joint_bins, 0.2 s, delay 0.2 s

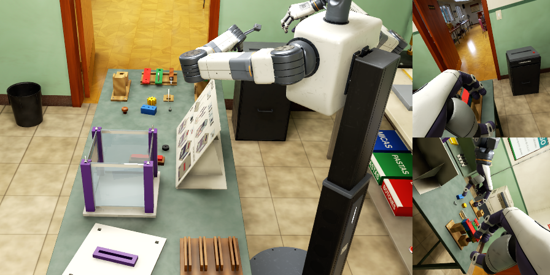R joints -20 64 43 127 91 -71 -43, 429 -380 424, 42 -10 -90, 52 84 15, 22, tips 15 28 124, 24 65 125, 6 66 125, -10 41 66, -21 39 59. L joints 73 10 -85 90 38 -42 72, 557 -198 329, 1 -49 -87, -85 45 -27, 48, tips 15 -15 124, 24 -78 125, 7 -78 125, -10 -40 67, -22 -39 59. Torso joints 861. Base. Camera -585 1365 1134, 54 -64 -54, -75 -66 5

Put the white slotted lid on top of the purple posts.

128 128 128 128 128 128 129 59 128 128 128 128 128 128 128 128 128 128 128 128 128 128 128 106 158 143 151 90 145 129 128 128 128 128 128 128 128 128 128 128 128 128 128 128 128 128 128 128 128 128
